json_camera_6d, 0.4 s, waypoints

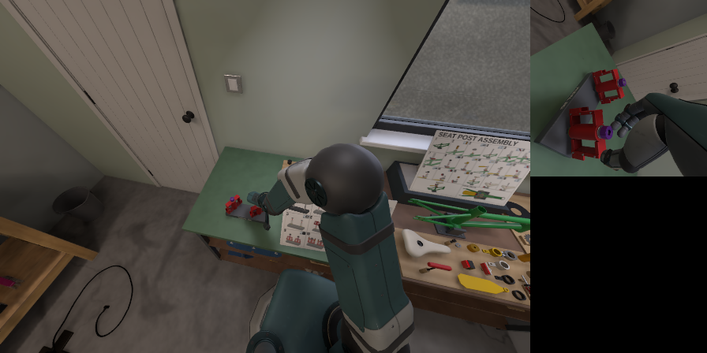R -20 117 812, 26 25 93, -87 -35 34, 31, tips 15 24 125, 24 71 125, 7 70 125. Base. Head 25 52. Camera 858, 0 -62 -79
{"arm": {"position": [-0.020, 0.117, 0.812], "rotation": [-0.414, 0.901, -0.130, -0.873, -0.352, 0.338], "gripper": 0.031, "thumb": [0.015, 0.024, 0.125], "index": [0.024, 0.071, 0.125], "middle": [0.007, 0.070, 0.125]}, "base": [0.000, 0.000, 0.000], "head": [0.436, 0.908]}

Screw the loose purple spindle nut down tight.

{"arm": {"position": [0.001, 0.116, 0.814], "rotation": [-0.440, 0.890, -0.121, -0.856, -0.374, 0.357], "gripper": 0.030, "thumb": [0.015, 0.024, 0.125], "index": [0.024, 0.068, 0.126], "middle": [0.007, 0.069, 0.125]}, "base": [0.000, 0.000, 0.000], "head": [0.435, 0.908]}
